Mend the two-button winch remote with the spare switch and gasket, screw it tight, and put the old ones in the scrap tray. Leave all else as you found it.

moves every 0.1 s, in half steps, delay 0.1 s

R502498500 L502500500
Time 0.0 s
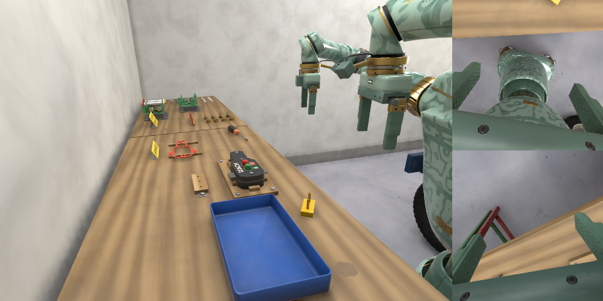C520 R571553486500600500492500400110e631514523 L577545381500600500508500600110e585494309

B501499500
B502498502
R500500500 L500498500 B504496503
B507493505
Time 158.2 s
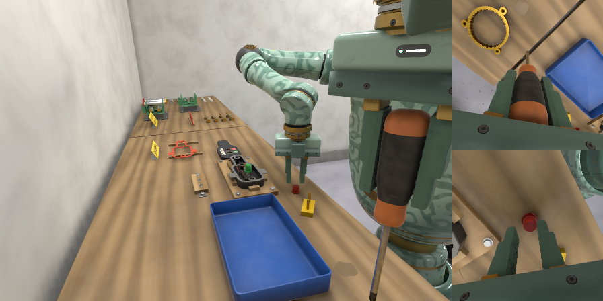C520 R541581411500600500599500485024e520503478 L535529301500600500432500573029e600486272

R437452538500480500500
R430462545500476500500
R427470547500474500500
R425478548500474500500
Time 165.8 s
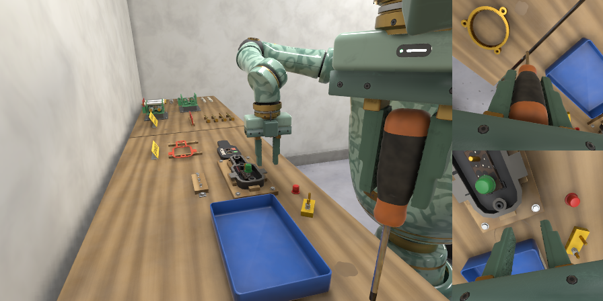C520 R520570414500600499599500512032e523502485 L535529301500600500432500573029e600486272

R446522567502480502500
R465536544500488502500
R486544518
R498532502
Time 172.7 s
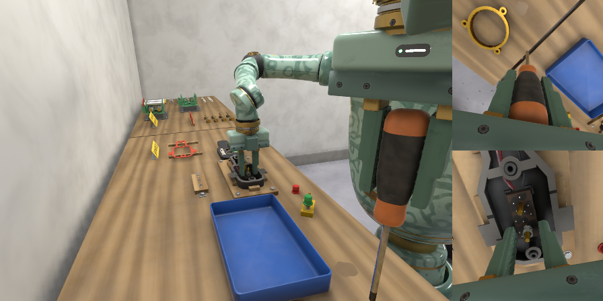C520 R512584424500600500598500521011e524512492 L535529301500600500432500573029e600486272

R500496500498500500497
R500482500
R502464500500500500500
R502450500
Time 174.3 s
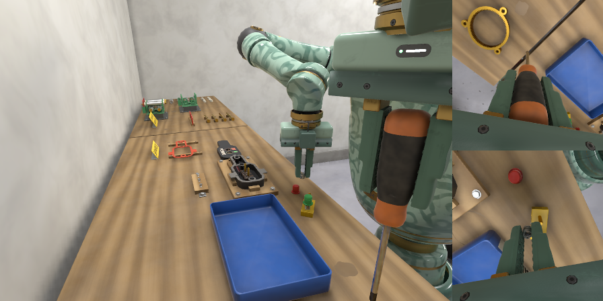C520 R545575393499600501599501483011e520496455 L535529301500600500432500573029e600486272

R507514493498502500500
hold
hold
hold
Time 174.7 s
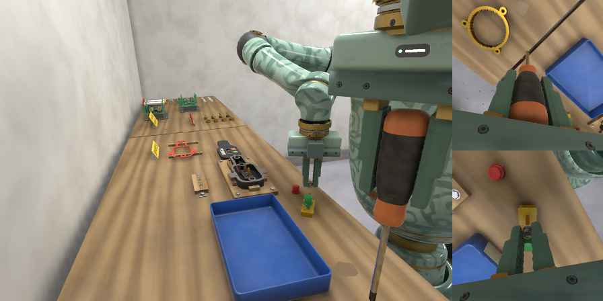C520 R547577391500600500598500482011e520498453 L535529301500600500432500573029e600486272

R502500500
R500502500
R500504500
R500508502
R502510502
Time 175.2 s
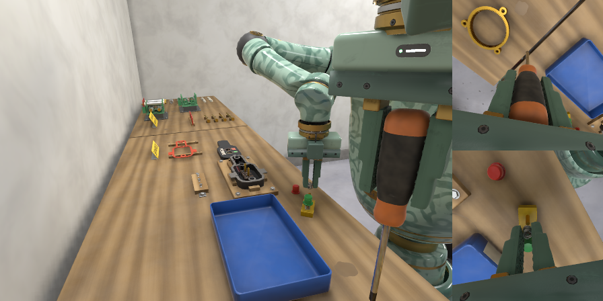C520 R546579391500600500598500482011e519498453 L535529301500600500432500573029e600486272

R502510500
R502510500
R500512500
R500512500
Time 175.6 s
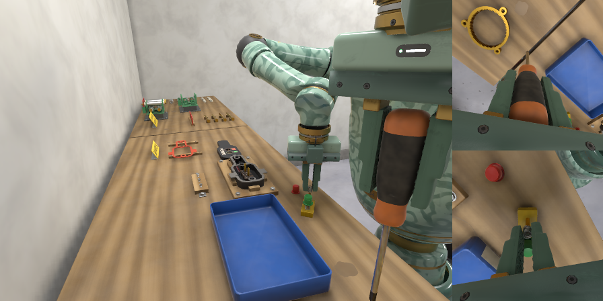C520 R547581391500600500598500482011e519500453 L535529301500600500432500573029e600486272

R500510500
R502510500
R502510500
R502510500
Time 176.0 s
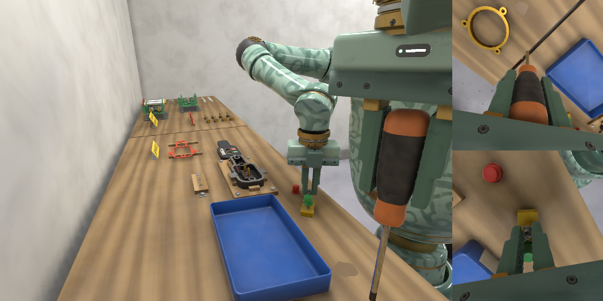C520 R547584391500600500598500482011e519502452 L535529301500600500432500573029e600486272

R500510500
R500512500
R502512500
R502510502
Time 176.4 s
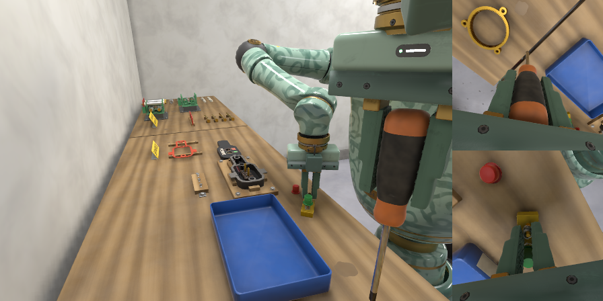C520 R547586391500600500598500482011e519504452 L535529301500600500432500573029e600486272

R500508502
R500504500
R502502500
R502500500
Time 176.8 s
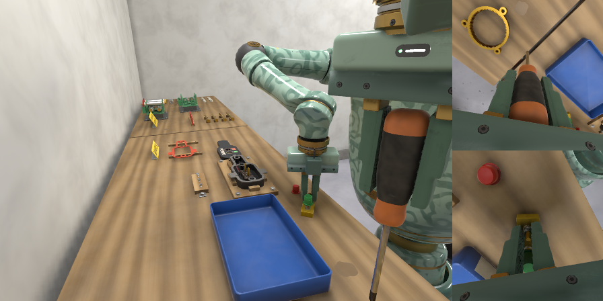C520 R547588391500600500598500482011e518505452 L535529301500600500432500573029e600486272

hold
R500498500500500500521
hold
hold
hold
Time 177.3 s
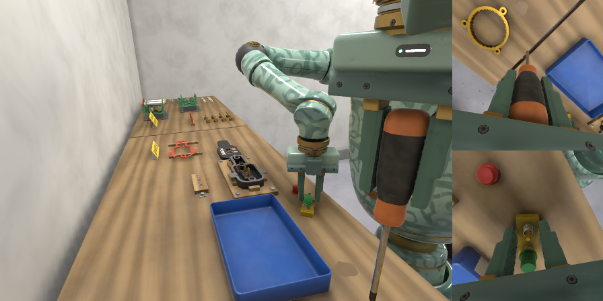C520 R546587391500600500598500482032e518505452 L535529301500600500432500573029e600486272

R502492502
R502460502
R498434508
R496446532
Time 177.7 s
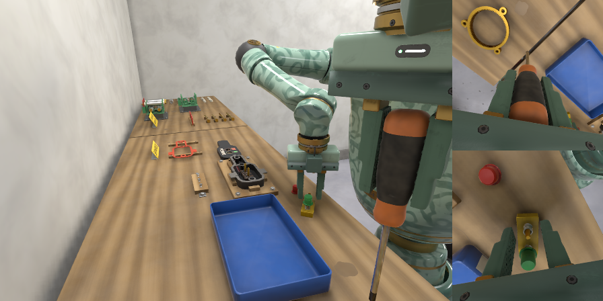C520 R546582392500600500598500482032e519499454 L535529301500600500432500573029e600486272

R490478557
R485506573
R486520569
R491528553
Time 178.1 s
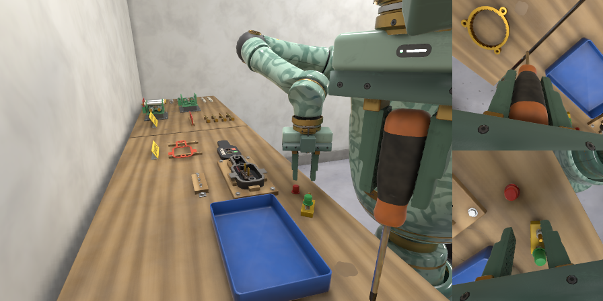C520 R544579404500600499598500482032e520498468 L535529301500600500432500573029e600486272

R495526534
R499516516
hold
hold
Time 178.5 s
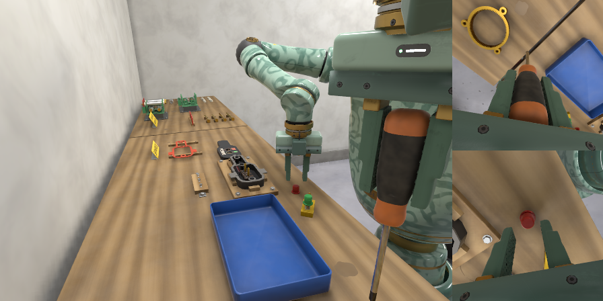C520 R543583410500600500598500482032e520501473 L535529301500600500432500573029e600486272

R502502500
R500514500
R500528500e495530495
R502534500
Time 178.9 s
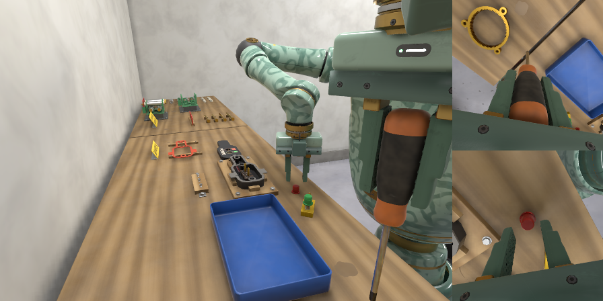C520 R543585410500600500598500482032e519504472 L535529301500600500432500573029e600486272

R502530500
R500518500
hold
hold
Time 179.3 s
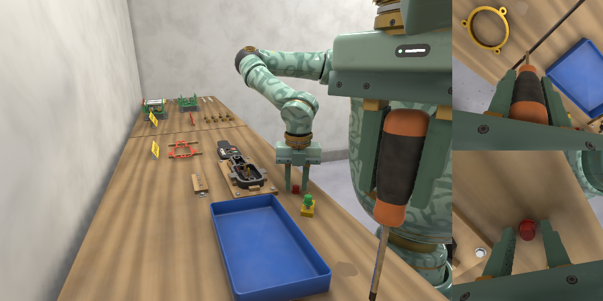C520 R543591410500600500598500482032e518508471 L535529301500600500432500573029e600486272

hold
R502498500500498500480
hold
hold
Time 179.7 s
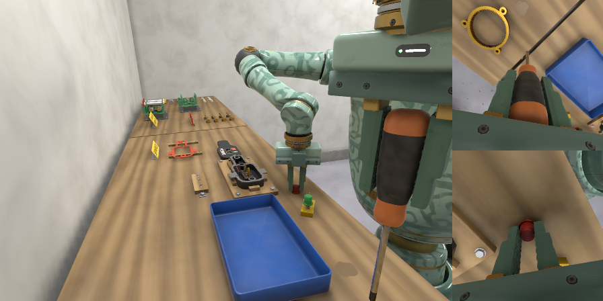C520 R543590410500600500598500482017e518508471 L535529301500600500432500573029e600486272

R500498500
R500492500500500500493
R500480498
R505456485
R508434469
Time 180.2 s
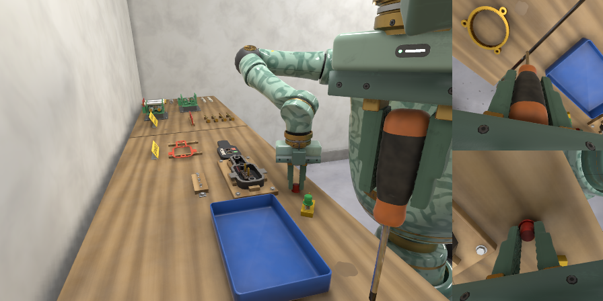C520 R543587409500600500598500482017e519504471 L535529301500600500432500573029e600486272

R513430446
R515440427500502500500
R514472429
R511502445
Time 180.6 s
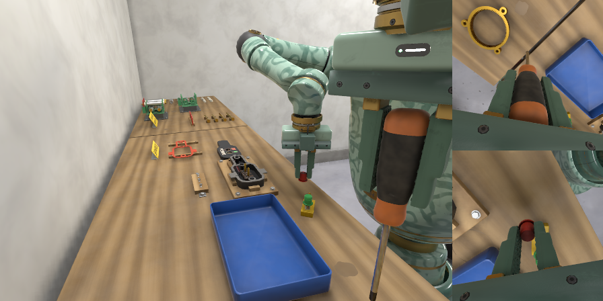C520 R546574397500600500598500482017e520494458 L535529301500600500432500573029e600486272

R506514471
R502510490
R502504500
R502502502
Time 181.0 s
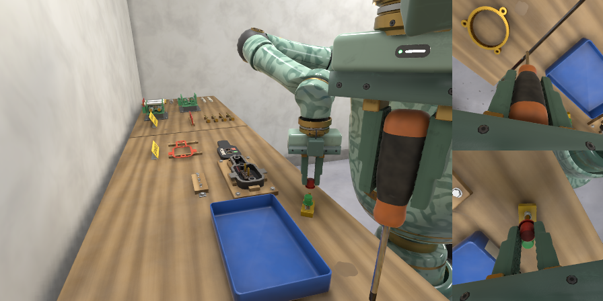C520 R547576391500600500598500481017e520496453 L535529301500600500432500573029e600486272

hold
hold
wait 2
R500502500
R500506500
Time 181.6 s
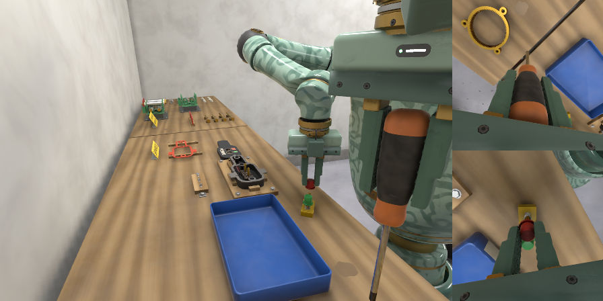C520 R547577391500600500598500481017e520496453 L535529301500600500432500573029e600486272

R500510500
R502510500
R502510500
R502510502
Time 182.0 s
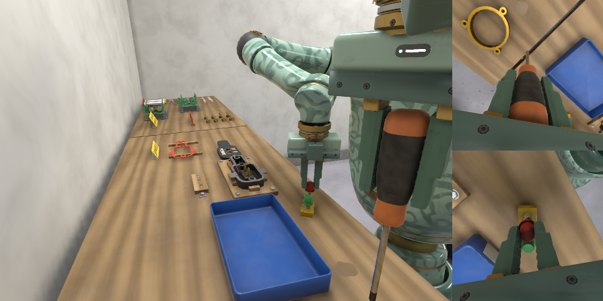C520 R547579391500600500598500482017e520498453 L535529301500600500432500573029e600486272

R500512500
R500512500
R502510500
R502510500
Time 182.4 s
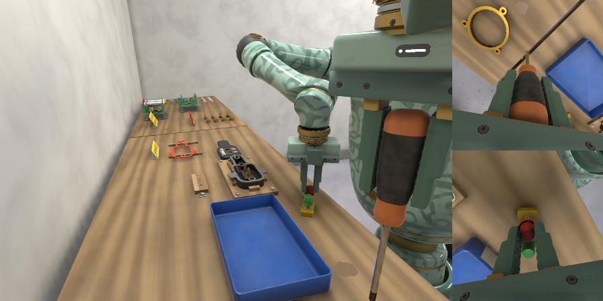C520 R546582391500600500598500481017e519500452 L535529301500600500432500573029e600486272

R502508500
hold
hold
R500498502500500500521
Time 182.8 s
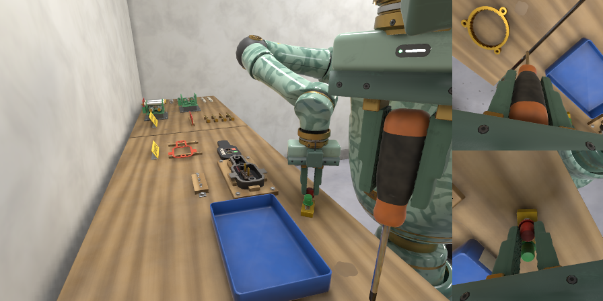C520 R547583391500600500598500482017e519501452 L535529301500600500432500573029e600486272

hold
hold
R502500500
hold
R502488500
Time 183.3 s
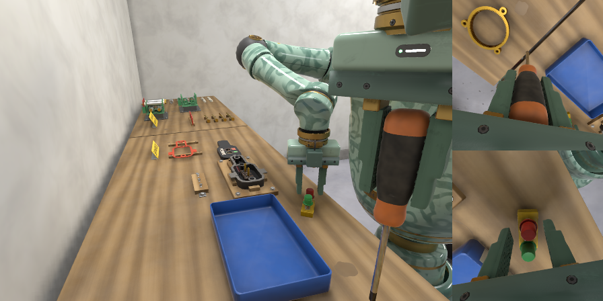C520 R547583391500600500598500482038e519501452 L535529301500600500432500573029e600486272

R500470500
R485458515500496500500
R464456538500488500500
R443464558500482500500
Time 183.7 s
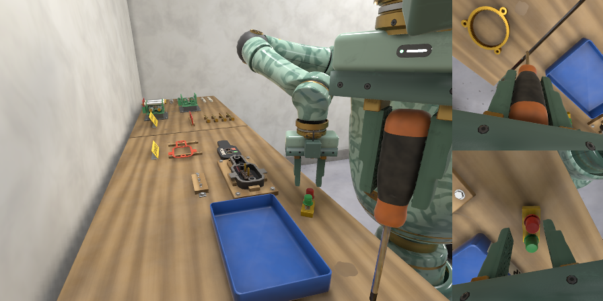C520 R543575395500600500599500485038e520496459 L535529301500600500432500573029e600486272

R433476568500478500500e503514598
R428486571500476500500e506524599
R428492573500476500500e514524593
R426496573502476500500e518520583
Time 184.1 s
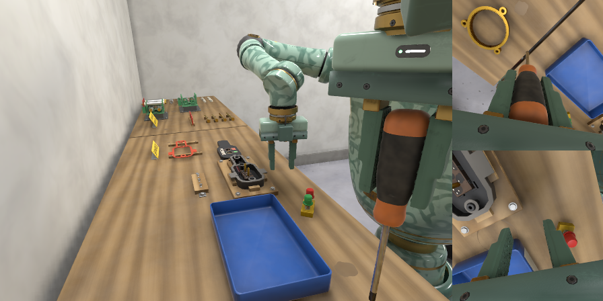C520 R528572410500600499600500502038e521500480 L535529301500600500432500573029e600486272

R426502575502476502500e521524576
R430516572500478502500e521530566
R436526565500480502500e521534559
R456542544500486500500
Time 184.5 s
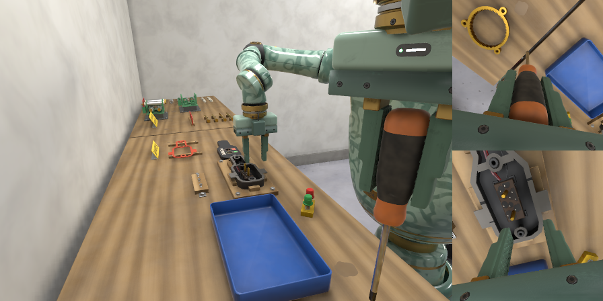C520 R514575425500600500598500518038e526506495 L535529301500600500432500573029e600486272

R478558518
R495558503
R502544498
R502524500
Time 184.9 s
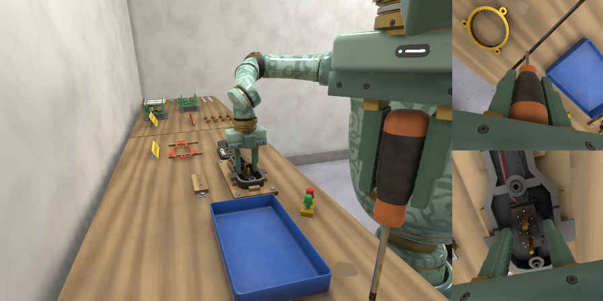C520 R511586428500600500598500521038e526513496 L535529301500600500432500573029e600486272

hold
R500502500
hold
R502500500500500500462
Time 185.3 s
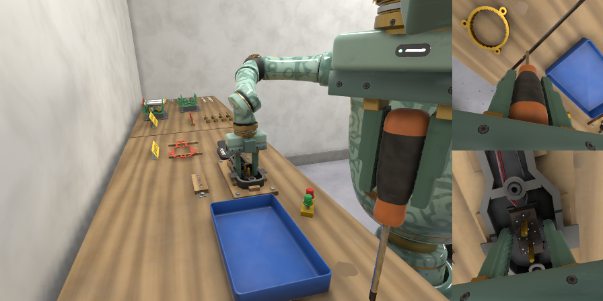C520 R511587428500600500598500521038e526514496 L535529301500600500432500573029e600486272

R502498500
hold
hold
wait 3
R500478500
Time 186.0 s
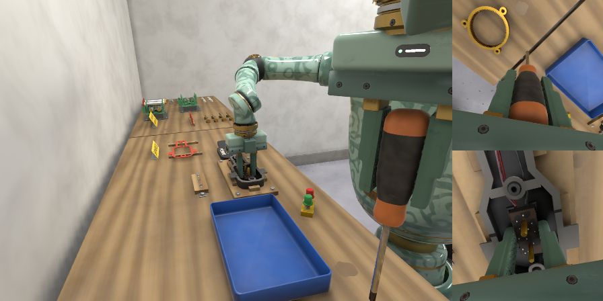C520 R511587428500600500598500521027e526514496 L535529301500600500432500573029e600486272

R502446500
R502436478
R502448439
R498466408
